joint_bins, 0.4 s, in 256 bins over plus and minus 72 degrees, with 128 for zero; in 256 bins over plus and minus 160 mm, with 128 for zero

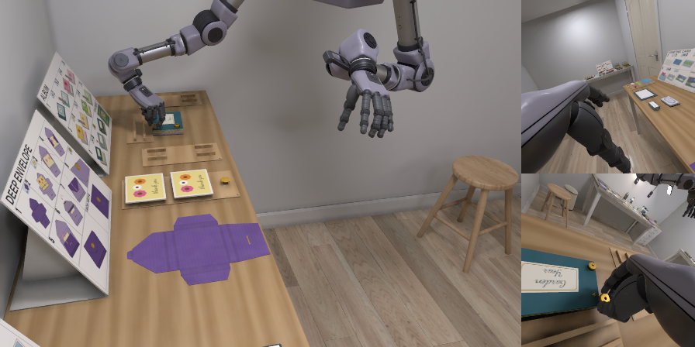R joints 29 19 49 45 -105 -131, 432 -378 49, 0 1 -100, -49 87 1, 12, tips 16 31 125, 21 59 125, 5 57 125, -12 43 56, -28 40 51. L joints -27 6 138 -43 -74 78, 329 401 300, 45 18 -87, -30 -89 -34, 96, tips 15 12 123, 26 -105 124, 5 -106 125, -16 -106 122, -40 -102 103. Torso joints 683. Base. Camera 1123 1032 752, -55 -66 -50, -78 63 3

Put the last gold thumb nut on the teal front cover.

128 125 127 114 119 105 0 128 128 128 128 128 128 128 128 128 128 128 128 128 128 128 128 128 128 128 128 128 255 128 128 128 128 128 128 128 128 128 128 128 128 128 128 128 128 128 128 128
